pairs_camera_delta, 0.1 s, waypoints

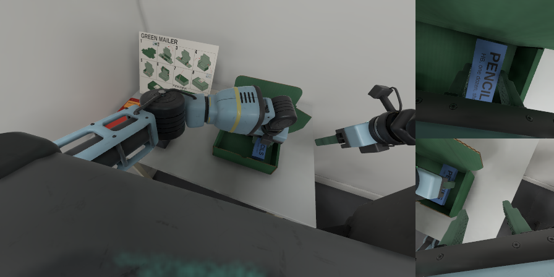R 363 3 440, -10 17 98, 97 -20 13, 60. L 216 15 601, 8 41 91, 93 29 -21, 45. Base. Head 16 55. Camera 564, 0 -57 -82

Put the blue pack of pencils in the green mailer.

R: position x=+0 y=+0 z=-1 rotation rx=+0.0 ry=-0.4 rz=+0.3 | L: position x=-1 y=+19 z=+26 rotation rx=+0.1 ry=+0.1 rz=+0.0 grip=-3 | base forward=+0 left=+0 turn_left=+0.0 | head pan=-0.7 tilt=-0.1
